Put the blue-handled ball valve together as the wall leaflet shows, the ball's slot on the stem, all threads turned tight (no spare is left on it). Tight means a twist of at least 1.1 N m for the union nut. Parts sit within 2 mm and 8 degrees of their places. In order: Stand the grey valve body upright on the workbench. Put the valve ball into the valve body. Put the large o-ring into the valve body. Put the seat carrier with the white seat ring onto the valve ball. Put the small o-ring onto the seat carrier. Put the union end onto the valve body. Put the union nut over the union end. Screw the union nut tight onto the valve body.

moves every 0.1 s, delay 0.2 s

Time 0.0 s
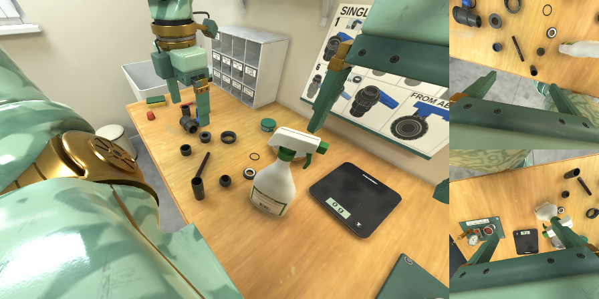C545 R538533281501600501436500577110e581492223 L479552330500600501564501423110e409496314 E551545

hold
R499497499 L499497499e501491494
R499490499e495487496 L499490499e503475485
R499482498e492477493 L499482498e504463481
R498476498e491473492 L499476498e505460482
R499474499e491473493 L499474499e505462484
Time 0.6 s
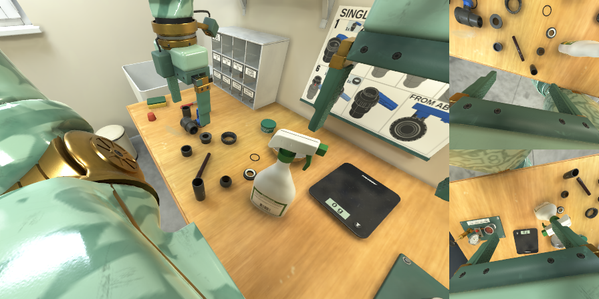C545 R539532281501600501436500577110e580490223 L480551331500600501564501423110e411490309 E551545

R500476500e492476494 L500476500500500499500e504467489
R500479500e494478496 L501479500e502472493
R500480500e495479496 L501480500e503474496
R500480500e495479496 L500480500e503474496
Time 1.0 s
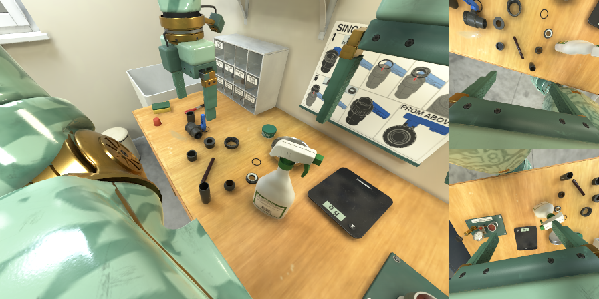C545 R542531284501600501436500577110e579489223 L483550333501600501564500423110e416485307 E551545

R501482501e495480497 L500481500e503474497
R501488501e498483498 L501487500e504476501
L501495500500500501500
R501499500
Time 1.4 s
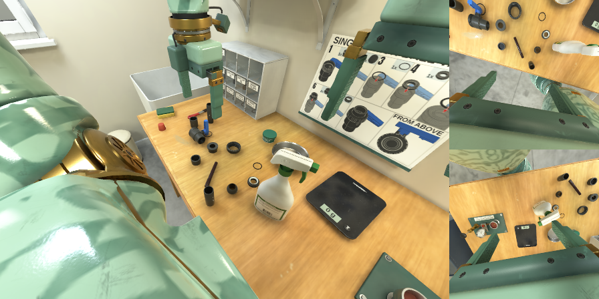C545 R545532286501600501436500577110e580490224 L486551336501600501564500423110e419484308 E551545

hold
L500498500
hold
hold
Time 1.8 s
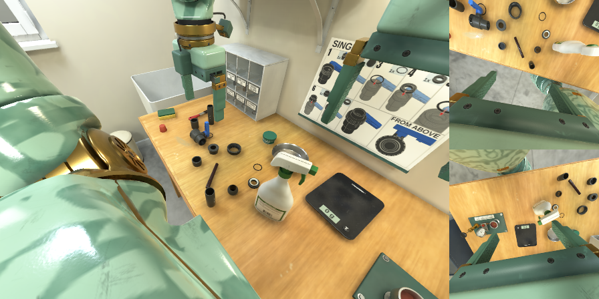C545 R546534286501600500436500577110e580490224 L486553336499600501564501423110e421482308 E551545

B500501500
B499504499
B498507498
B498509497
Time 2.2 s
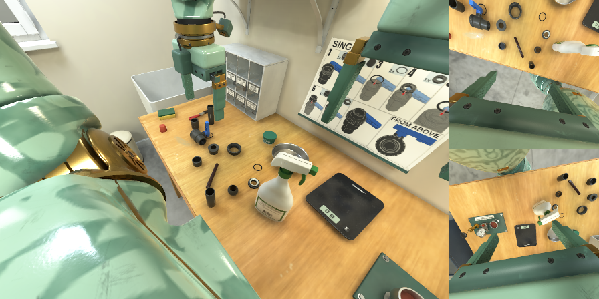C545 R546534286501600501436500577110e580489224 L486553336500600501564501423110e421482308 E551545

B497512496
B496515495
B496517494
B496519493
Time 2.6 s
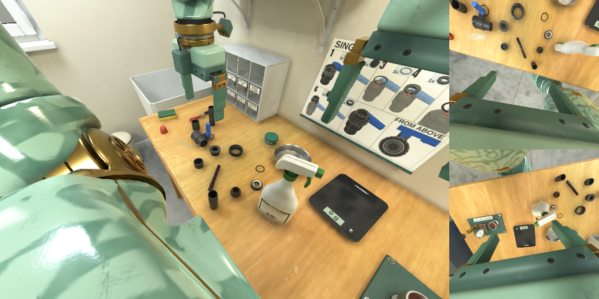C545 R546534286501600501436500577110e581489224 L486553336499600501564501423110e421482308 E551545

B495522492
B494525492
B493527491
B493529490
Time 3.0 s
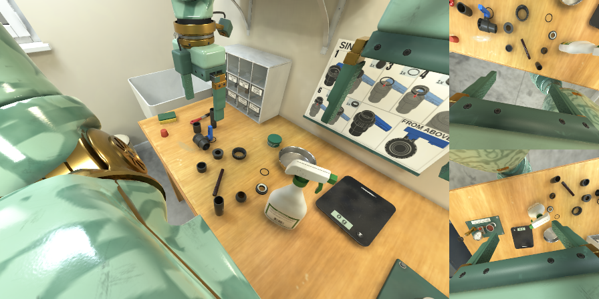C545 R546534286501600501436500577110e580489224 L486552336499600501564501423110e421482309 E551545

B493531490
B492533489
B492535488
B492537488
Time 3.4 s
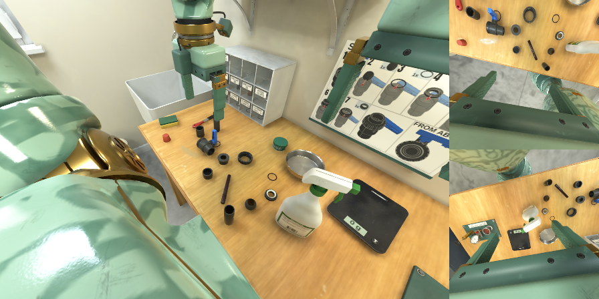C545 R546534286501600501436500577110e582489223 L486553336500600501564501423110e422482307 E551545

B491539487
B490540486
B490541486
B490542486
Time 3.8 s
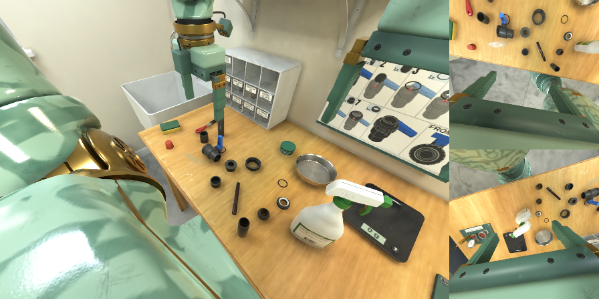C545 R546534286501600501436500577110e580489224 L486553336500600501564501423110e421482308 E551545

B490544486
B490545485
B490545485
B489546485
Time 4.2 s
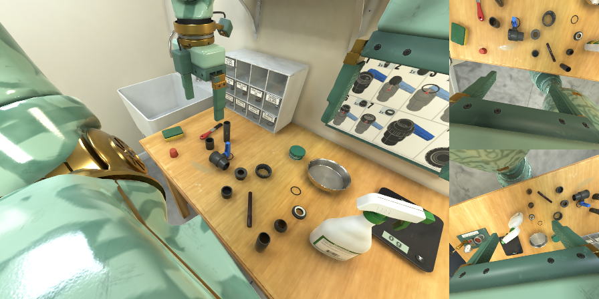C545 R546534286501600501436500577110e582489223 L486552336500600501564501423110e422482307 E551545

B489546484
B489546484
B489547485
R500500500 B490547485
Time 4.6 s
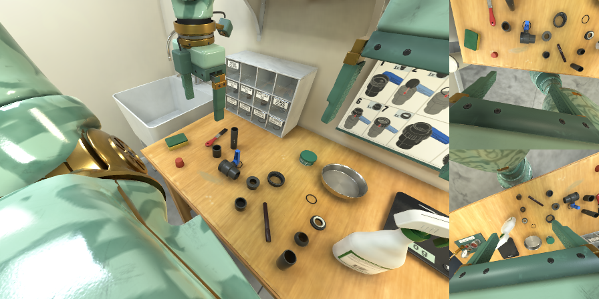C545 R546534286501600501436500577110e582489223 L486553336500600501564501423110e423482307 E551545

B490546484
B489546484
B489545485
B490545485
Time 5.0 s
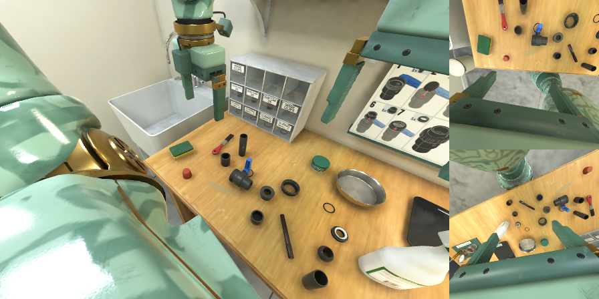C545 R546534286501600501436500577110e582489223 L486553336500600501564501423110e423482306 E551545

B490544485
B490543486
B490542486
B490540486
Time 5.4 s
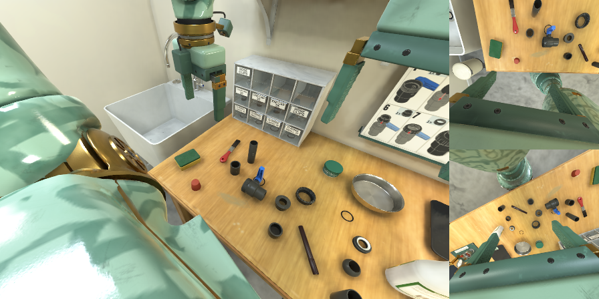C545 R546534286501600501436500577110e582489223 L486553336500600501564501423110e423482306 E551545

B491539487
B492537488
B492535488
B492534489
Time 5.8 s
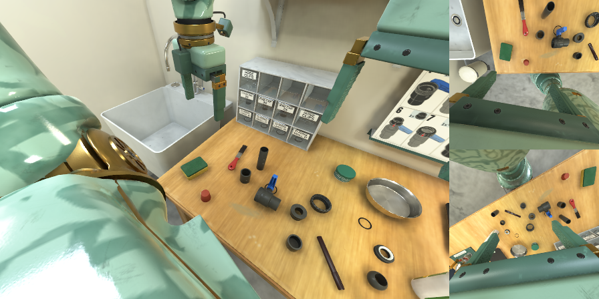C545 R546534286501600501436500577110e582490223 L486552336500600501564501423110e422482307 E551545

B492532489
B493530490
B494528491
B494525492
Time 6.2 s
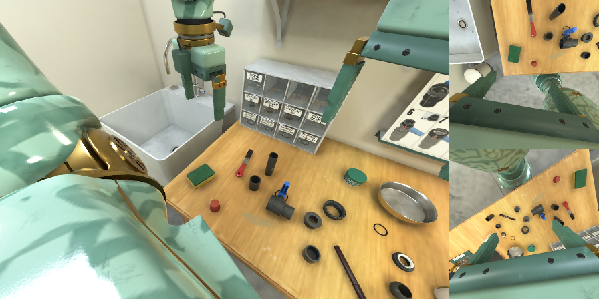C545 R546534286501600501436500577110e582489223 L486553336500600501564501423110e422482307 E551545

B494523492
B495521493
B496518494
B496515495
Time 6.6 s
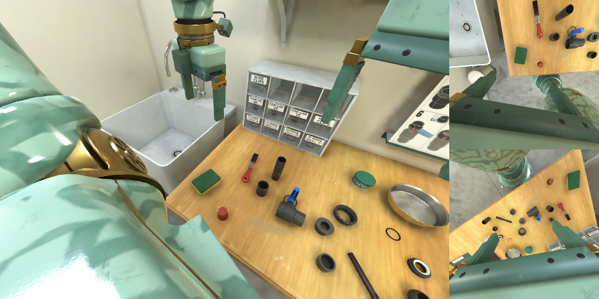C545 R546534286501600501436500577110e581489223 L486553336500600501564501423110e422482307 E551545

B497512496
B498510497
B498508497
B499505498
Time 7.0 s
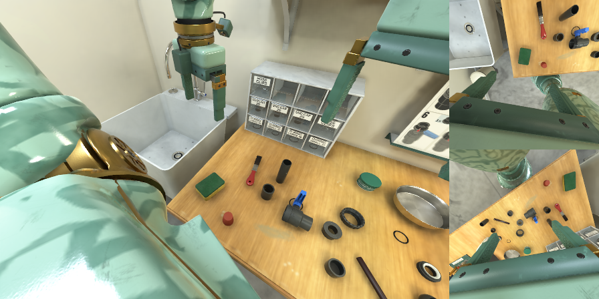C545 R546534286501600501436500577110e580490224 L486553336500600501564501423110e421482308 E551545

hold
hold
hold
hold
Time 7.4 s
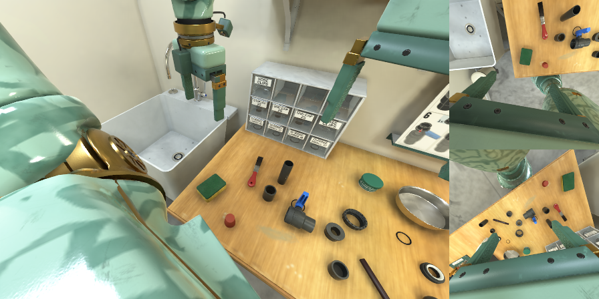C545 R546534286501600501436500577110e580489224 L486553336500600501564501423110e421482308 E551545

hold
E494501
E475504
E445508
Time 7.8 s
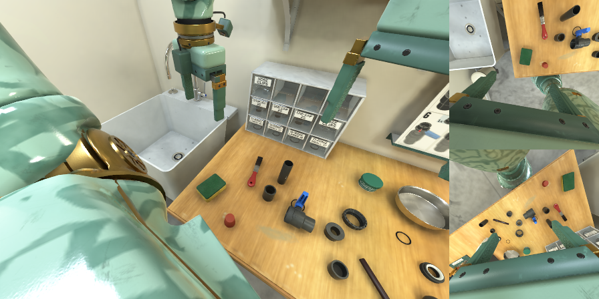C545 R545534286501600501436500577110e580489224 L486553336500600501564501423110e421482308 E551545

E412512
E383516
E363519
E354521
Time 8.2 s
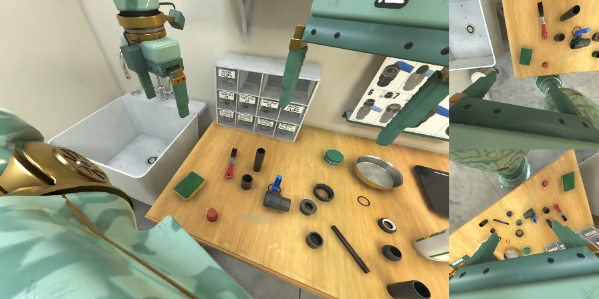C547 R530533296501600501419500558110e579489245 L460552330499600501581501441110e404482286 E536547

E357520
E371518
E396515
E430510
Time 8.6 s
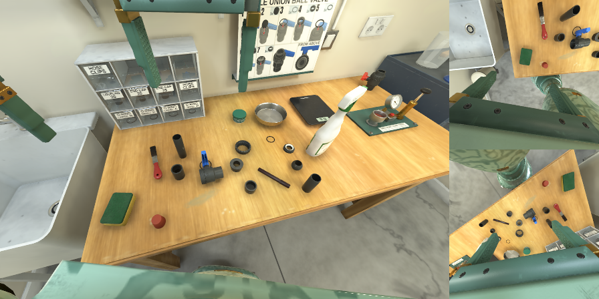C552 R485531302500600501400500501110e556487289 L409550289499600500600501499110e389480221 E501552

hold
hold
hold
hold
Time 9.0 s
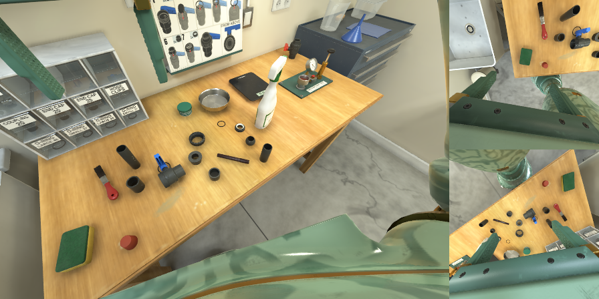C554 R464530295500600501405500470110e535486303 L396549259499600500595501530110e397479188 E483554

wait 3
L500500500
L498502501501501499500
L495505502502503498500
L492510503503504498500
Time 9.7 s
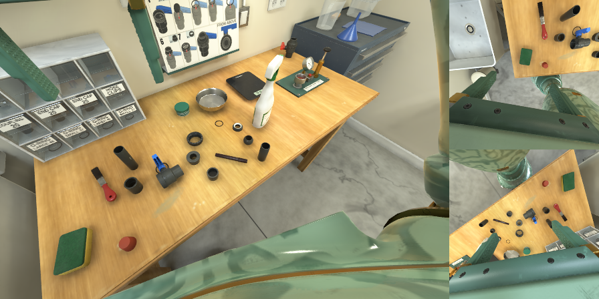C554 R464530295500600501405500470110e535486304 L396549259499600500595501530110e397479188 E483554

L490515505505506497500
L488521508506508496500
L488526511507510495500
L489532513508512494500
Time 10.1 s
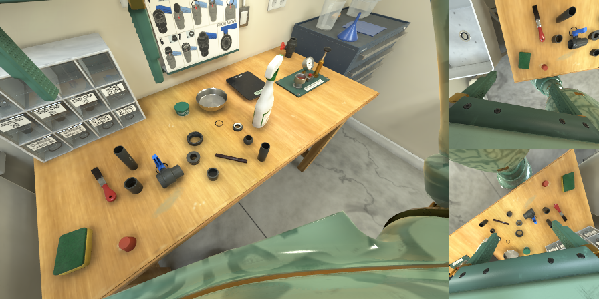C554 R464530295500600501405500470110e535486304 L392555261504600506597495522110e391485186 E483554

L493537516509513494500e469548502
L498542519509514495500e470553505
L504546522510516495500e473557509
L511548525511518495500e477560513
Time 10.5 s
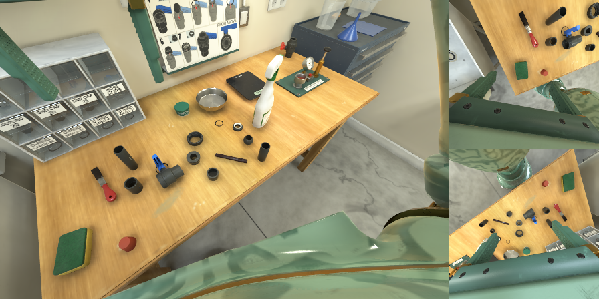C554 R464530295500600501405500470110e535486304 L388570267515598516599484502110e378502187 E483554

L520549527512519495500e482563517
L529548529512519496500
L537545530513519496500
L543541530513519496500e499556526
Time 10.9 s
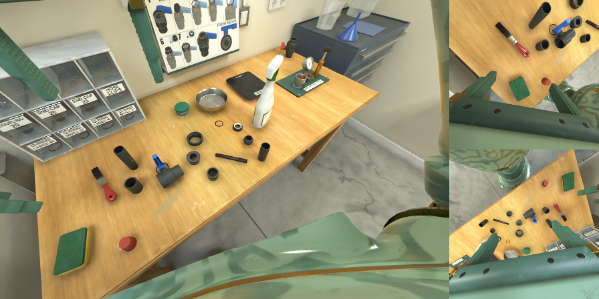C554 R464530295500600501405500470110e535486304 L396594280531592526592478468110e366536195 E483554

L547535529513519497500e504553528
L549528526514518498500e508547527
L550523522513517498500e510541525
L547517519512515499500e512535524
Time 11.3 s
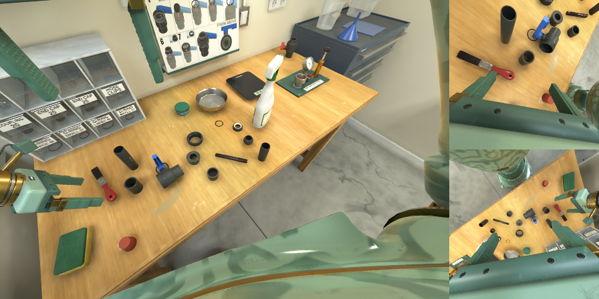C554 R464530295500600501405500470110e535486304 L413609291542585531580482442110e366555204 E483554

L542511516511512499500e512528521
L535507512509510499500e511521517
L526504508506507499500
L516502504504504499500
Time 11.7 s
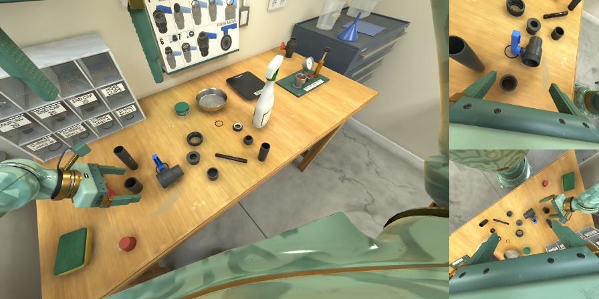C554 R464530295500600501405500470110e535486303 L433616299551578535565491424110e371570215 E483554

L507501502502502500500
hold
hold
L502505501499501501462
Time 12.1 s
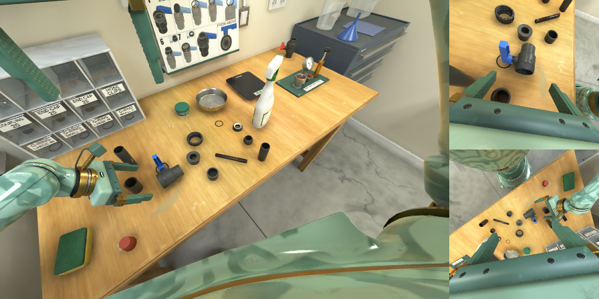C554 R464531295500600501405500470110e535486304 L439617301554577536560495420110e374575219 E483554

L506511502499501502500
L510516506499501501500
L513519508
L514521509
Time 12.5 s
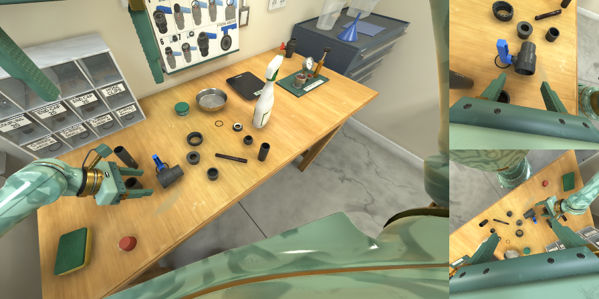C554 R464530295500600501405500470110e535486304 L440620302553578534559495420072e375577220 E483554

L514519508
L510514505
L506508503
L502503501
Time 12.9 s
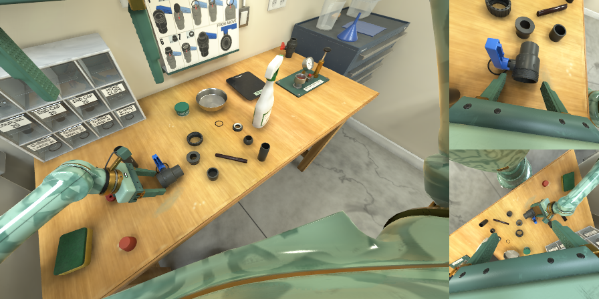C554 R464530295500600501405500470110e535486304 L446629306553578533559494419072e380584225 E483554

hold
hold
L500499500500500500460
L500500500500500500460
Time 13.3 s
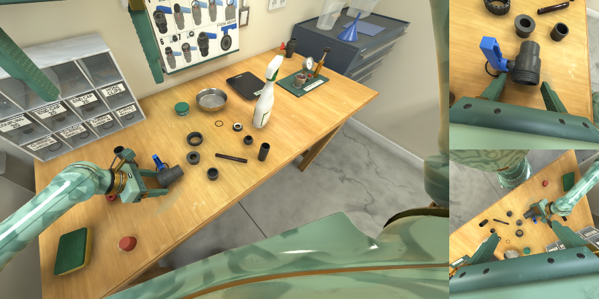C554 R464530295500600501405500470110e535486304 L447630306553578534559495419072e382586225 E483554

L500500500500500500460
L500500500500500500490
L501500500500500500490
L501500500500500500490
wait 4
R511512511500505500494 L500483499
R522525522500509500486 L500467499498499500500
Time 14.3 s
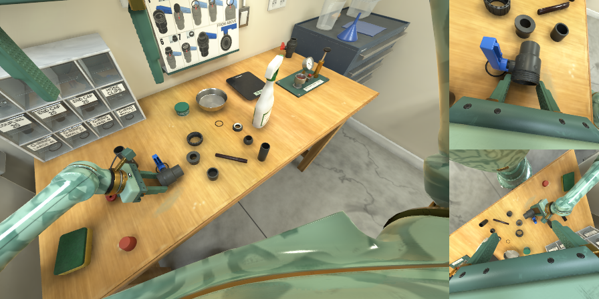C554 R464530295500600501405500470110e535486304 L447630307553578534559495419052e382586226 E483554

R529533529499512501500 L502469499488493496500
R532536532499514501492 L503478497478487492500
R533539533499514500500 L503482495473485491500
R532540532499514500492 L504482493471485492500
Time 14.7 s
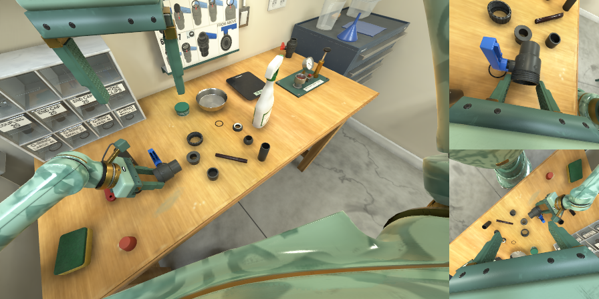C554 R473542305499600500401499484088e548494313 L447620306554579528564483425052e379580230 E483554

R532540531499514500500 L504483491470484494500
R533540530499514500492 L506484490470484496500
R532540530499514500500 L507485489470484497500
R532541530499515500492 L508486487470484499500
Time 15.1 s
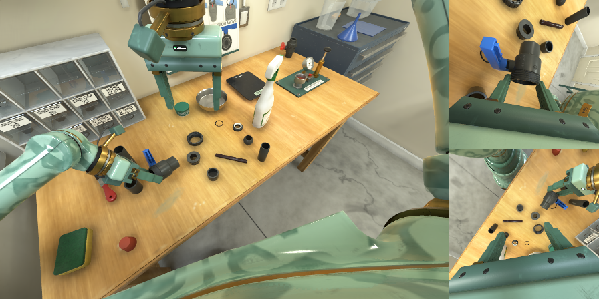C554 R486558318498600499400498503080e559502319 L448614303558581509574453453052e378575237 E483554

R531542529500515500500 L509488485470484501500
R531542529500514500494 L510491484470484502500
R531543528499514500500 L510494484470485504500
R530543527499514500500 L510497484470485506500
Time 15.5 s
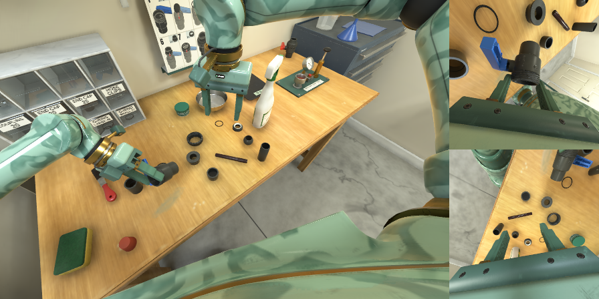C554 R500576331498600498403498525064e572514322 L452608298559580488580440497052e378568245 E483554

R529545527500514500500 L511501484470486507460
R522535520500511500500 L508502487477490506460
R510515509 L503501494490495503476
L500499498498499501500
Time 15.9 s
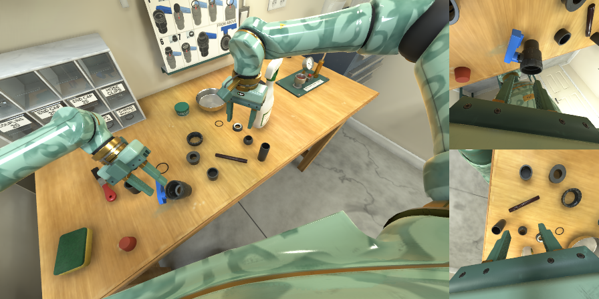C554 R514598345497600496412499547058e583528323 L456607290558573464579458544009e380563253 E483554

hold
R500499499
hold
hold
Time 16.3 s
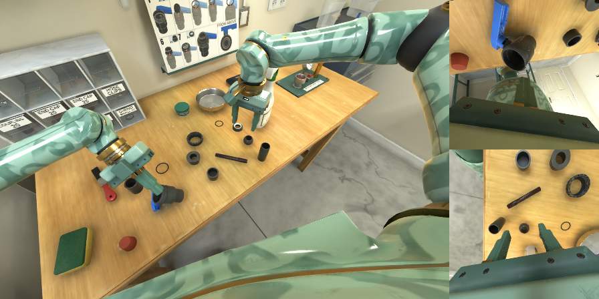C554 R516600346497600497413499549058e583528323 L457607289558572462579462548000e381563254 E483554

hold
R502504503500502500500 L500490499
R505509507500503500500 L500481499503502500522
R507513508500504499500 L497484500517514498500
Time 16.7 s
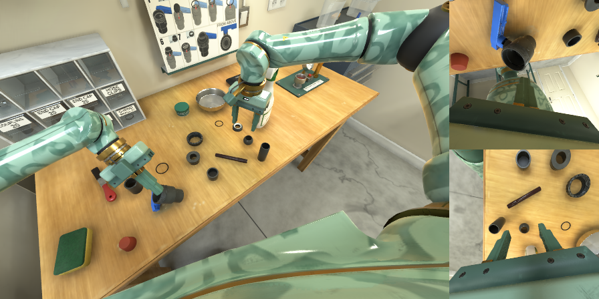C554 R516600346497600497413499549058e583528323 L457607289558572462579462548000e380563254 E483554

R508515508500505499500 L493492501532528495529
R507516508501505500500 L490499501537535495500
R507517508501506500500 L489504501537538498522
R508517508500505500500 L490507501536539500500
